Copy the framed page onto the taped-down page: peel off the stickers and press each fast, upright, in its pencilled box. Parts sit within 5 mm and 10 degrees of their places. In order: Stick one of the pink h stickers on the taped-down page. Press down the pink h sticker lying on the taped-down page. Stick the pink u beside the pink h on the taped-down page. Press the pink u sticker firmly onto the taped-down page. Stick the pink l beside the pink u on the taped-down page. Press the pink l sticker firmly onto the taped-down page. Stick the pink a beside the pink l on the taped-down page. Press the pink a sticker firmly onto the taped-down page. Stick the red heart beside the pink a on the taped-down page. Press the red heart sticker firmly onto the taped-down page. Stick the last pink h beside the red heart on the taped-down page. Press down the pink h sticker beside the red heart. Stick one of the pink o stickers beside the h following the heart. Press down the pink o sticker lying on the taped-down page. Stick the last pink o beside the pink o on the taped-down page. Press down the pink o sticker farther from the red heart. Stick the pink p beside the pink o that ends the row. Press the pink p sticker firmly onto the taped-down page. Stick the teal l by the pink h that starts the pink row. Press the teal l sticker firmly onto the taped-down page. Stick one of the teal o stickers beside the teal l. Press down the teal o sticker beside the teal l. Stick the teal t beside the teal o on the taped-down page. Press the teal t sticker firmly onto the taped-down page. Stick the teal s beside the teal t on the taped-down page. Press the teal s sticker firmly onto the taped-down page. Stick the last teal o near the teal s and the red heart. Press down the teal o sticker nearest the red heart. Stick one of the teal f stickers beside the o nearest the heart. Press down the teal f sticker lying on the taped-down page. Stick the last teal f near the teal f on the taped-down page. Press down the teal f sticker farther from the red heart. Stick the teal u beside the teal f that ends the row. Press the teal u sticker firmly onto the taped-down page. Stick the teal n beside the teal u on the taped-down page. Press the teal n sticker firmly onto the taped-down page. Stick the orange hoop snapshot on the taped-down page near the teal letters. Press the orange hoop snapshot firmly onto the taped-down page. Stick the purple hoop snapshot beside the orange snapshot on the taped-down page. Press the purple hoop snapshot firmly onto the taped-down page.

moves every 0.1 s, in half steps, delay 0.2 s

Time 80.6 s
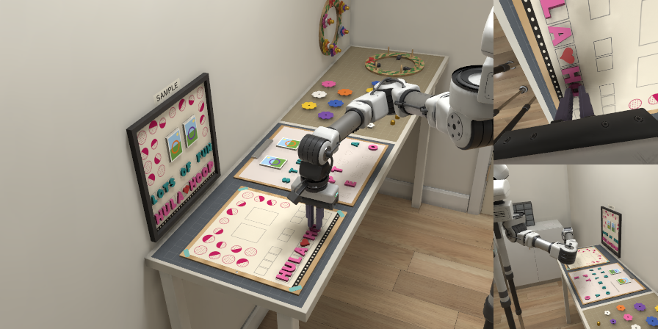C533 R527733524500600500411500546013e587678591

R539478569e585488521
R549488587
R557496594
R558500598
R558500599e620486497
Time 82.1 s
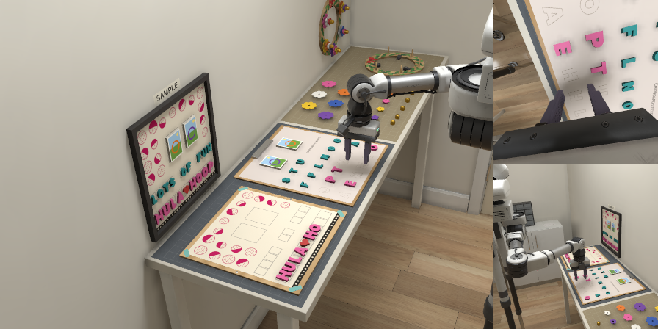C533 R565727592499600500411499546045e655666588

R555502594e527496483
R548506583
R535508564
R524508544
R513504522
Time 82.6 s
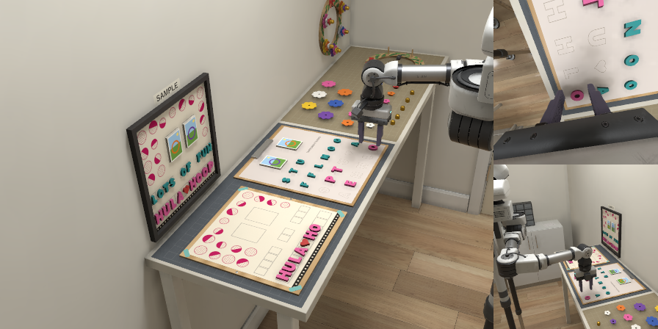C533 R579728615500600499411500546045e663664583

hold
hold
hold
hold
R500516500
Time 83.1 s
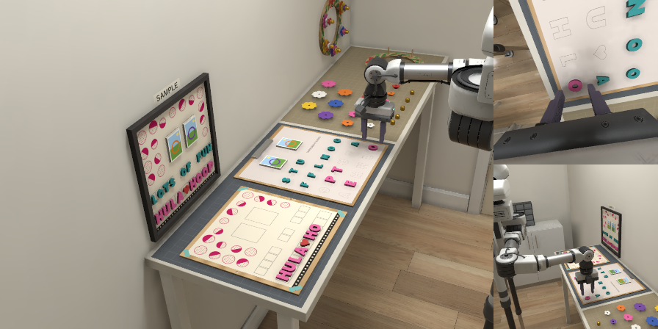C533 R581729619500600500411500546045e664664583

R500530500
R500534498
R500526500
R500516500
R500510500
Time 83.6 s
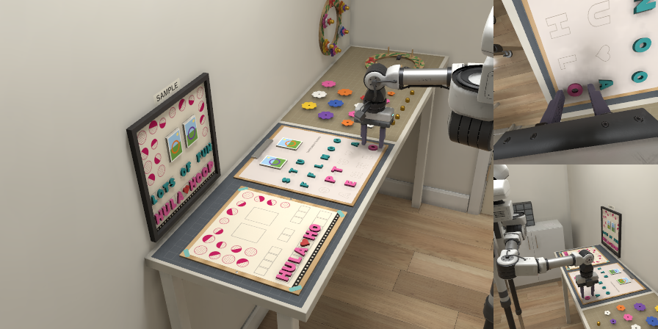C533 R581734619500600500411500546045e663666583

hold
hold
R500500500500500500482
hold
hold
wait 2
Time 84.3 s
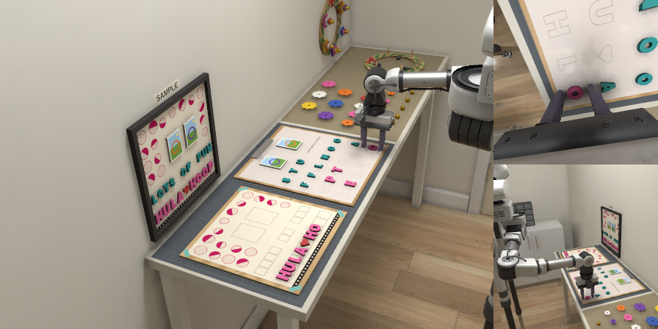C533 R581736619500600500411500546045e663667583

hold
R499498502
R500488500
R500478498500500500496
R493470487
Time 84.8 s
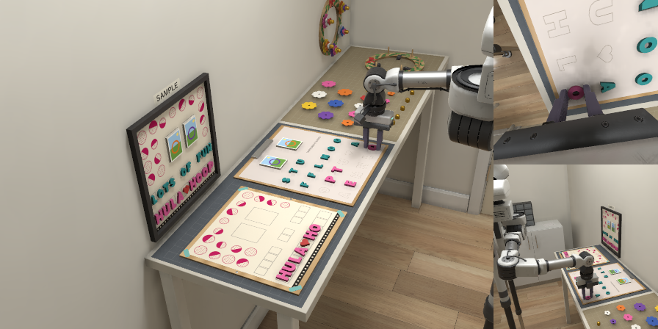C533 R581736619500600500411500546030e663667583

R483466473
R470470450e493494506
R459478429e491504506
R449490411e480504513
R443496402500500500500e470502519
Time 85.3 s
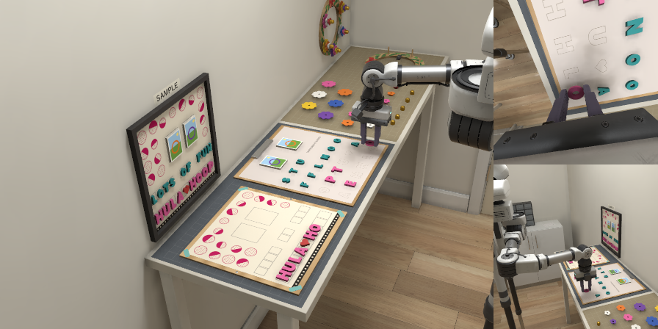C533 R577728612500600500411500546030e663664583

R439500397e460508524
R439500397e451510526
R439500397e438516527
R439502397
R439502397
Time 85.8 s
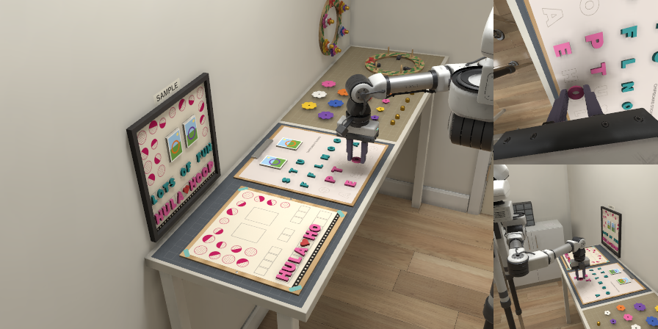C533 R562727586500600500411500546030e654666588

R439500397
R439498397
R442500399e395520518
R442500399e388524512
R440502399e382522505
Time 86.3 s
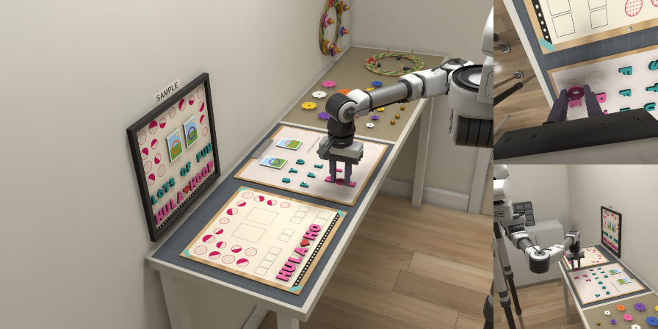C533 R547727560501600500411500546030e632669596

R442504402500500502500e382516497
R449506411e393514490
R462508433e419514486
R473506455
R487504478
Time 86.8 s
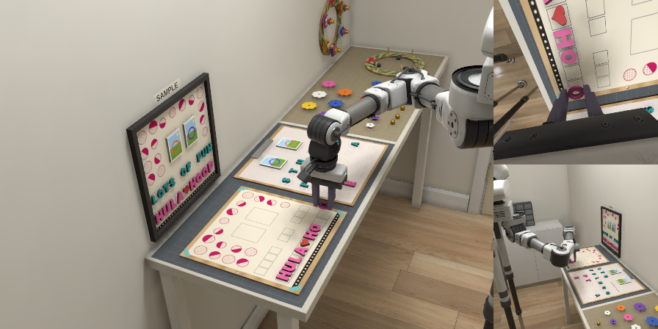C533 R533728535500600501411500546030e602673596

hold
hold
hold
R500514500
R500528498
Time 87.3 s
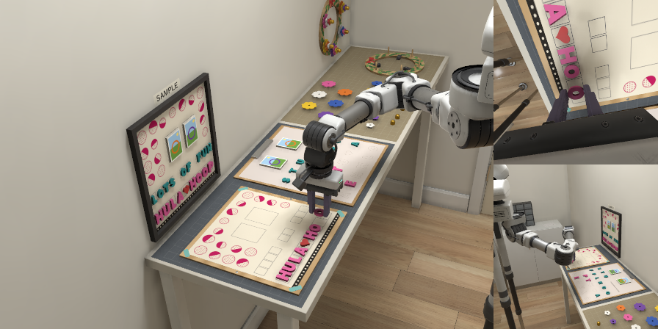C533 R530729531500600500411500546030e595675594

R501530498
R502524500
R500516500
R500512500
hold
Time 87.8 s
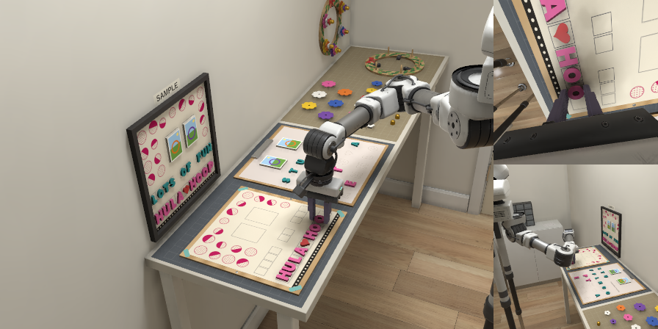C533 R530735531500600500411500546030e595677594

R500504500
hold
R500504500500500500510
R500504500500500500509
hold
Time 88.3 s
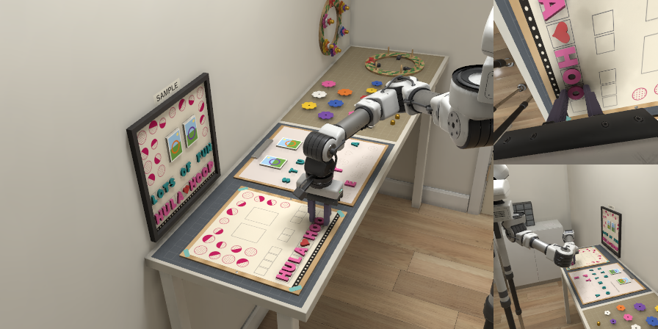C533 R530736531500600500411500546030e595678594

hold
hold
hold
R500500500
R500490500
R500484500
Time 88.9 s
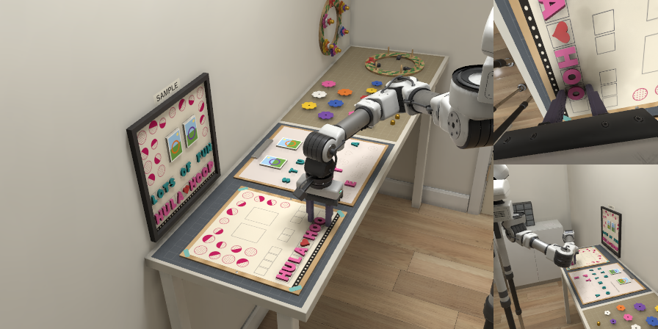C533 R530736531500600500411500546039e595678594

hold
hold
R500502500
R500502500500500500474
hold
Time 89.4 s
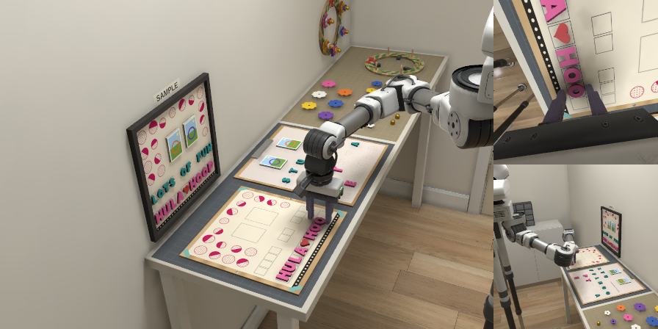C533 R530734531500600500411500546039e595677594

hold
hold
hold
hold
hold
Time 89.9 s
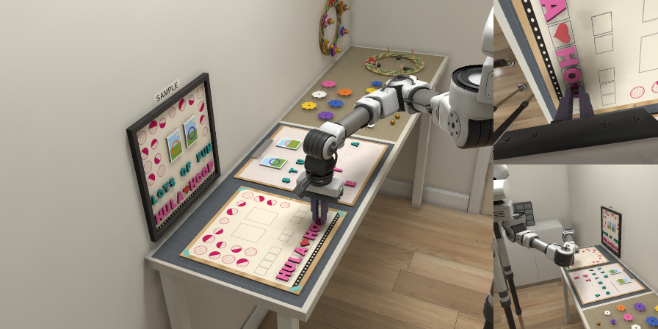C533 R530734531500600500411500546013e595677594

R500502500
hold
R498504500
R498504500
R500504500
R500506500
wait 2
R500496500
R500486502500500500531
R503474514
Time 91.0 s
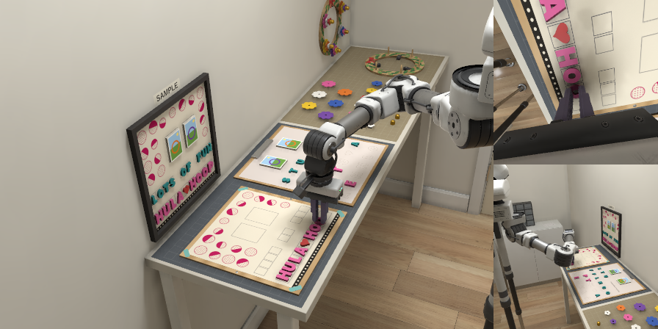C533 R530735531500600500411500546013e595677594

R509468529e527488508
R515470554e550486511
R522478575e571484512
R526488595e587482511
R528496602e590484506
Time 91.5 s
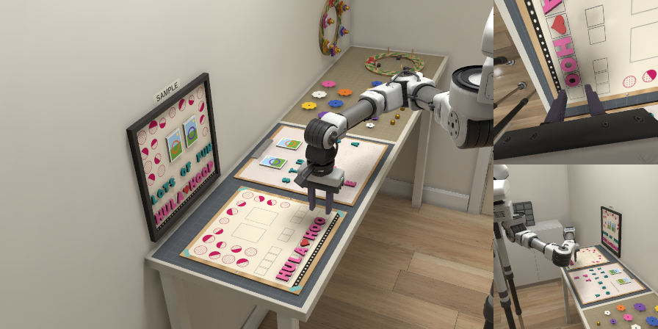C533 R532729536500600500411500546042e600674596

R529500606e586486501
R529500606e582486498
R528504602e569488494
R526506593e556492493
R520508569
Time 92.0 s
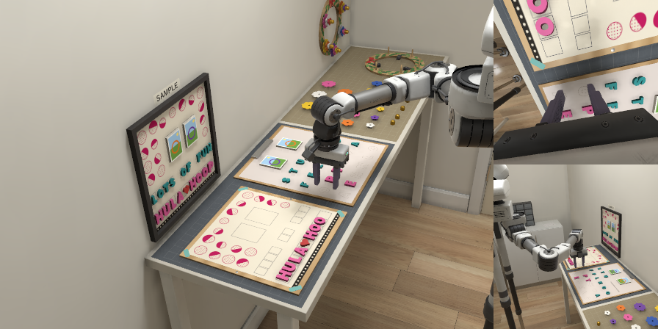C533 R539727562500600500411500546044e623670597

R515506546
R507504523
hold
hold
hold
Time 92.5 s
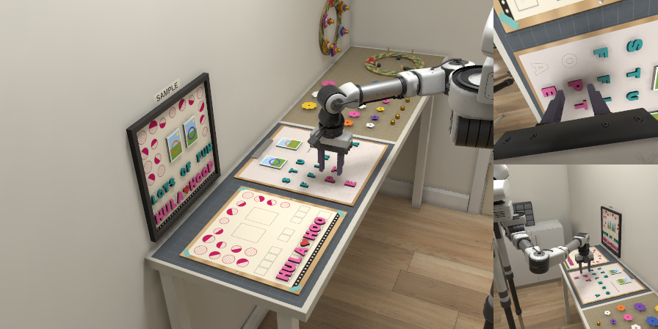C533 R543729578499600500411500546044e632669595

R500514498500502498500
R500528498
R498532500
R498526500
R500518500
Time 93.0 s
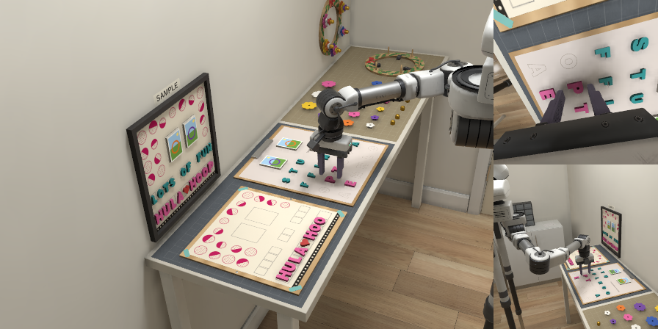C533 R543733578500600500412501547044e632670595

R500510500
hold
hold
R500500500500500500480
hold
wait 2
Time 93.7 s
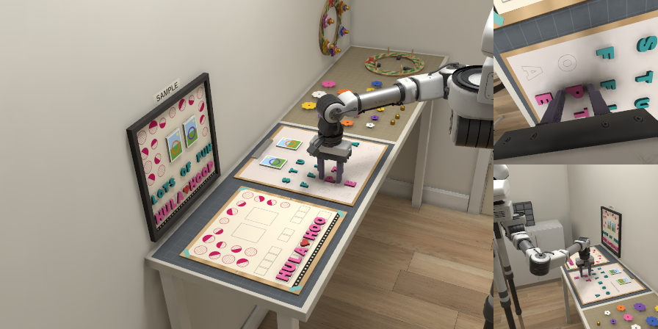C533 R543736578500600500412500547044e632672595

hold
hold
R500498500500500500493
R500490500500500500504
R500478498
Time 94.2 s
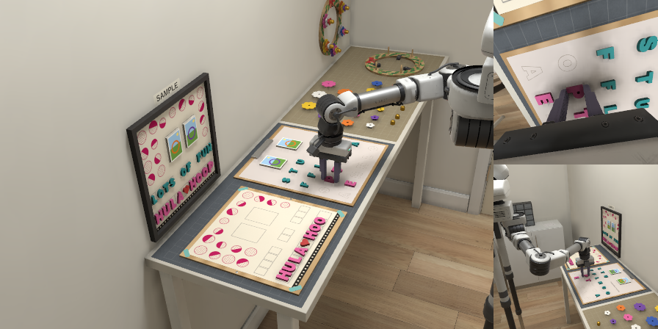C533 R543736578500600500412501547030e632672595

R497470488
R494466475
R490472455e481498505
R486478438
R480488421
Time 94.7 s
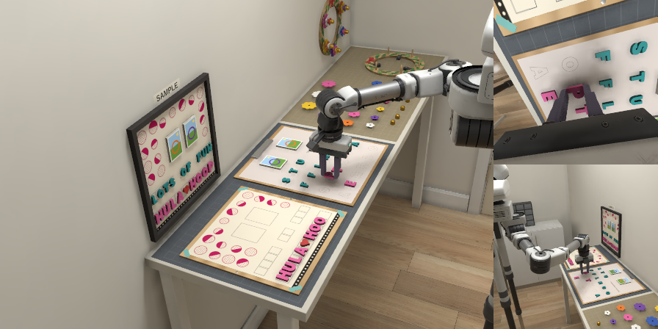C533 R542730576500600500412500547030e631669596

R480496412
R479500408
R479502410e434516501
R480504414e432518497
R482506422e435518495
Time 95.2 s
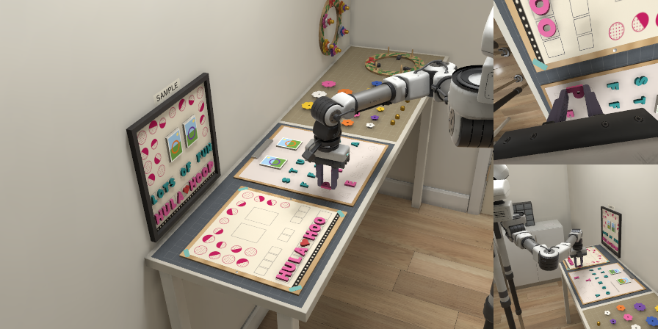C533 R538727556501600500412500547030e618670597

R485506442
R491508459
R495506481
R498502492
hold
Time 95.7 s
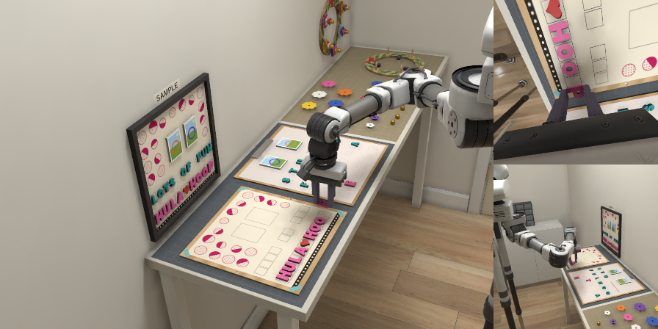C533 R534729539501600500412501547030e604674596

hold
R500514502
R502528500
R502530500500498502500
R502524500
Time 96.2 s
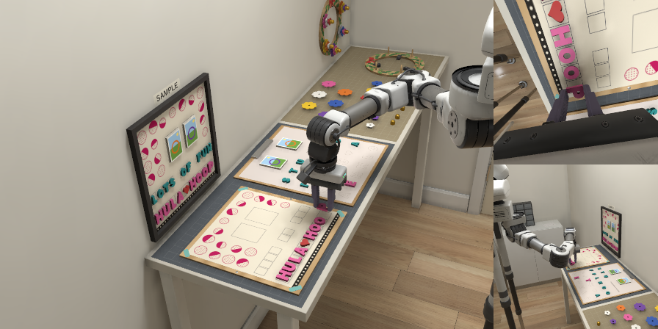C533 R534731538501600500412501547030e603674596

R500516500
R500510500
R500506500
R500504500
R500504500
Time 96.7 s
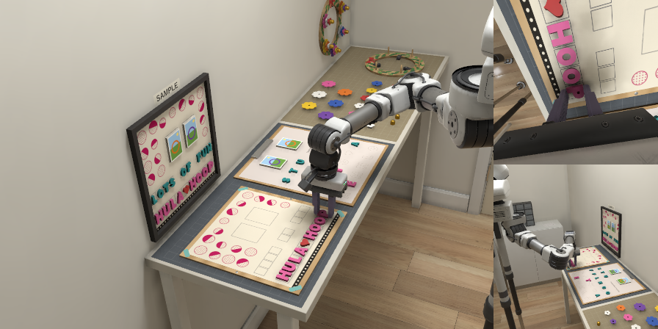C533 R534736538500600500411500546030e604676595

R500504500500500500510
R500504500500500500509
hold
hold
R500498500
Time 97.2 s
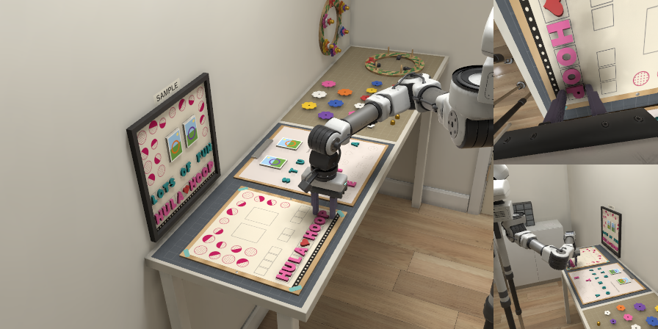C533 R534736538500600500411500546040e604677595

R500490500
R500482500
hold
R500498500
hold
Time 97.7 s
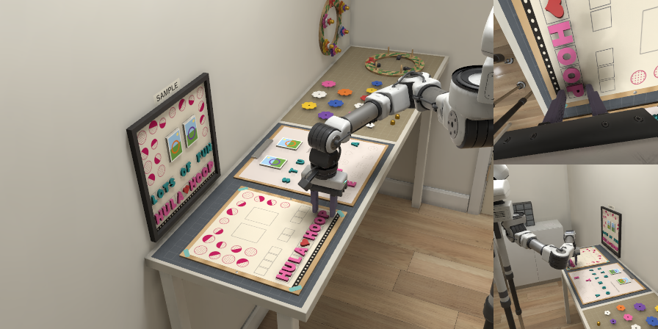C533 R534734538500600500411500546039e604676596

R500502500500500500474
hold
hold
hold
hold
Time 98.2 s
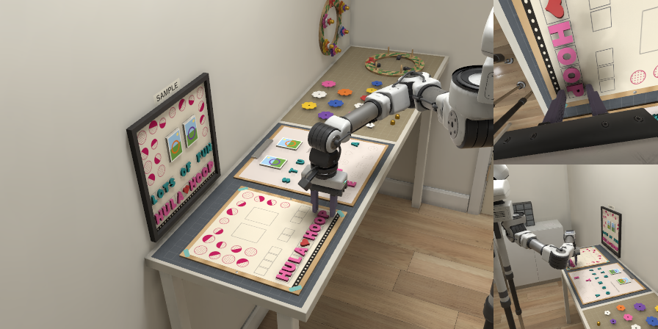C533 R534734538500600500411500546038e604676596

hold
hold
R500502500
R500504500
hold
R500504500
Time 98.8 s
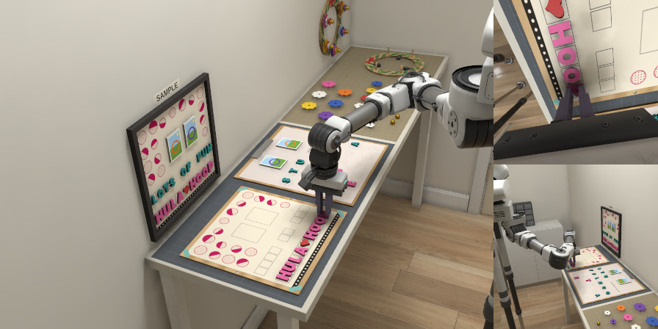C533 R534735538500600500411500546013e604676596

hold
R500504500
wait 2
R500494500
R500484502502500500526
R499474515e507494503
R501468531500500500500e519488504
R502470555
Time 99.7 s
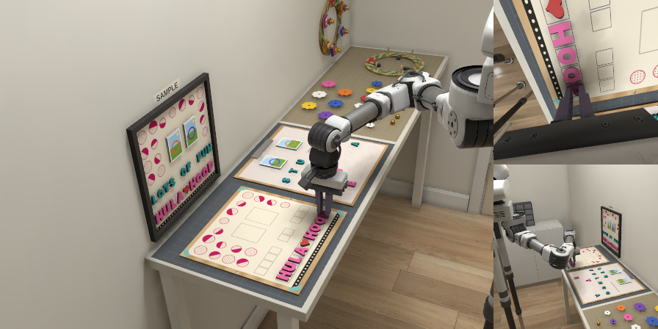C533 R534733538500600500411500546013e604675596

R503478575
R503488594
R504496604
R505500610e555492499
R505500610e547498497
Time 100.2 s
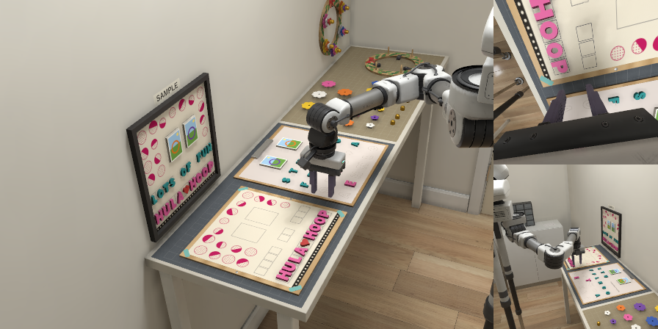C533 R534727553500600500411500546039e614671597

R505500610
R504500608
R505502601
R503506592
R502508571
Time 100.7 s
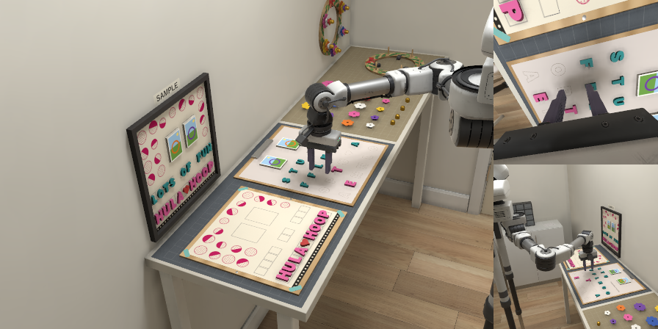C533 R535727581500600500411500546039e625668597

R503508549
R502504524
hold
hold
hold
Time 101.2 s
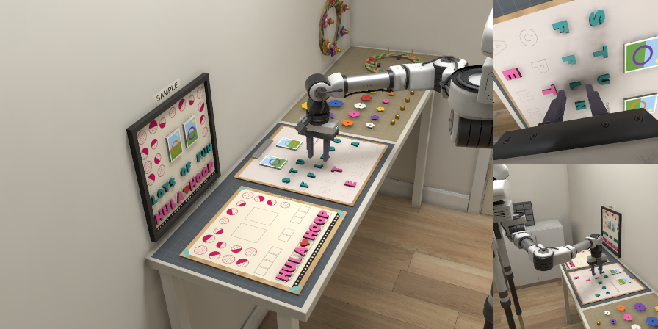C533 R536729598500600500411500546039e627667597

hold
R500516498
R500530498500502498500
R500534498
R500524500
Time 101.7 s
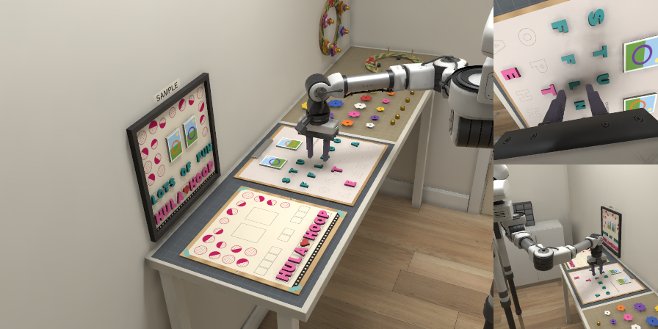C533 R536730598500600500411500546039e627667597

R502516500
R502510500
hold
hold
R498500500500500500480
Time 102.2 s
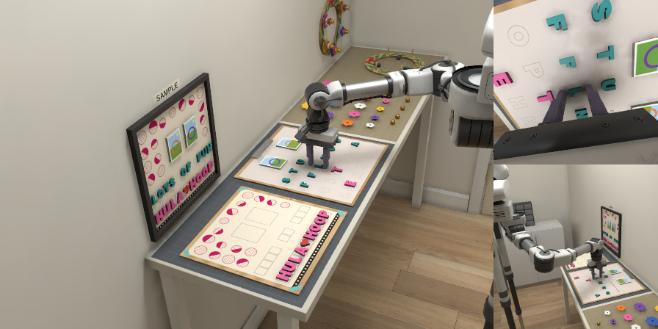C533 R536735597501600500412501547039e626670596

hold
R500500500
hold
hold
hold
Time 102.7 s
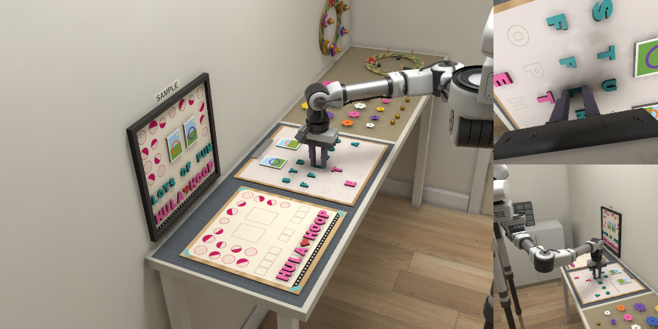C533 R536736597501600500412501547024e626670596

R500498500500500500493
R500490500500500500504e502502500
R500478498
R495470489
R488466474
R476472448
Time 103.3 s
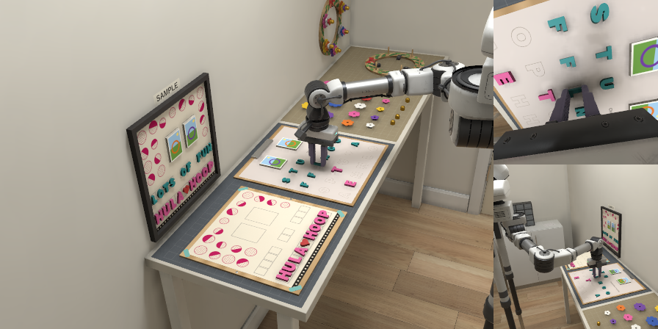C533 R536733597500600500412500547024e626670596

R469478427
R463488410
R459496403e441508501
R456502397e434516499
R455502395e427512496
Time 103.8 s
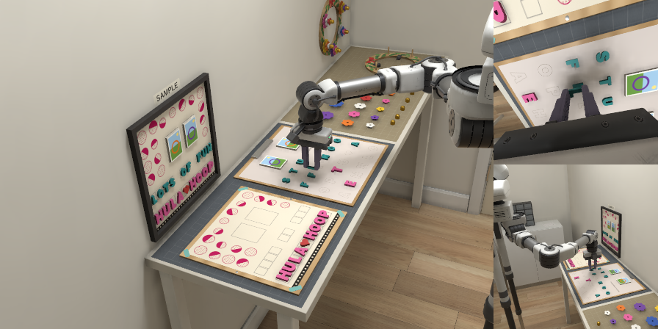C533 R529727580501600500412501547024e619667598

R456500397e422508493
R456500397500500502500e422512489
R456500397
R456500397
R456500397
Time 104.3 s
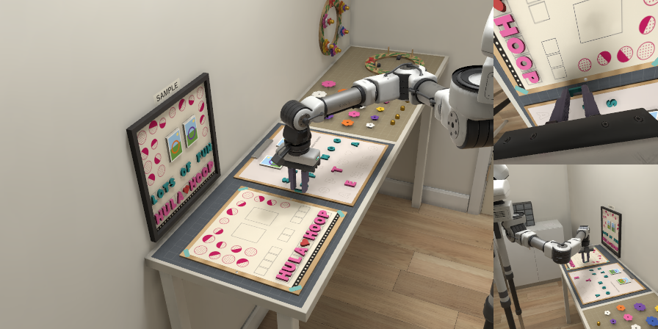C533 R518727554500600500412500547024e599670596

R456500397
R456500397
R458500397e409512453
R458500397
R458502399
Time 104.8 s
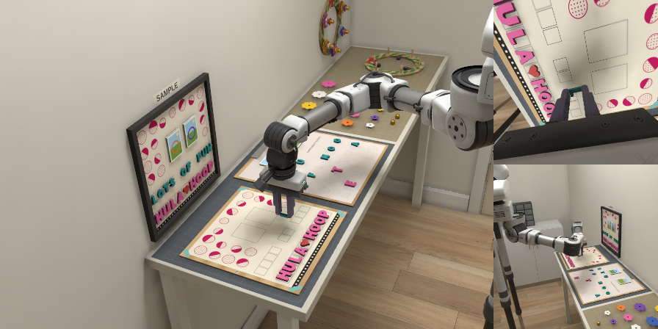C533 R506727527500600501412500547024e575671589

R456500397
R456500399
R459504403
R464506414
R472508433e457508448
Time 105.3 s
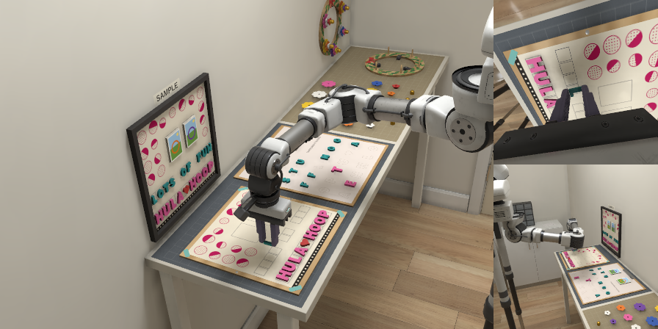C533 R495727501501600501412500547024e553672573

R481506455e473510463
R491506478
hold
hold
hold
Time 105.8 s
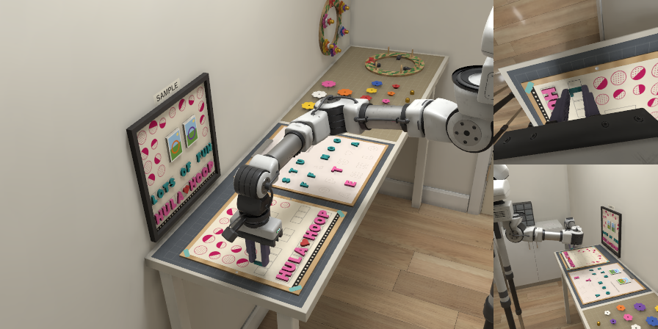C533 R490729487500600500412500547024e542673561

hold
R502514500
R504526499
R502530500
R502524500
R500516500
